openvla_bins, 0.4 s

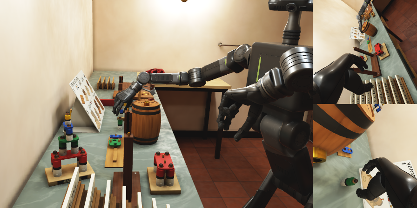R -196 43 1582, -40 84 38, -54 12 -83, 54, tips 15 12 124, 24 81 125, 6 81 125, -10 40 66, -21 39 60. L 189 66 732, -40 89 23, 36 38 -85, 42, tips 15 -18 125, 24 -75 125, 6 -76 126, -10 -40 66, -21 -40 59. Base. Camera 602, 5 -96 -28

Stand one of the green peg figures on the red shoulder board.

128 129 130 127 128 129 144 128 128 128 128 128 128 128 128 128 128 128 128 128 128 128 128 128 128 128 128 128 113 128 128 128 128 128 128 128 128 128 128 128 128 128 128 128 128 128 128
